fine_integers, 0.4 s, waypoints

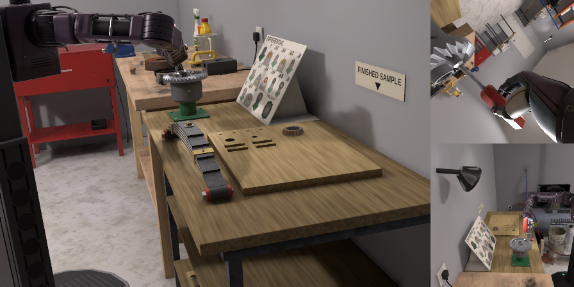R 547 -102 277, 90 42 11, -42 91 -3, 21, tips 13 22 104, 20 55 105, 5 55 105, -8 36 48, -18 35 43. Base. Camera -660 -1612 514, 64 70 -31, 72 -69 -7
54677,-10209,27725,-3403,14316,3310,2097,1299,2159,10444,1967,5508,10528,490,5526,10526,-841,3561,4760,-1805,3474,4336,0,0,0

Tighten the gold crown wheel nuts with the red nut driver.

54697,-10002,27860,-1615,14543,1390,641,2013,7043,7112,1602,2758,9187,389,2984,9097,-858,3662,4691,-1806,3474,4237,7,18,3
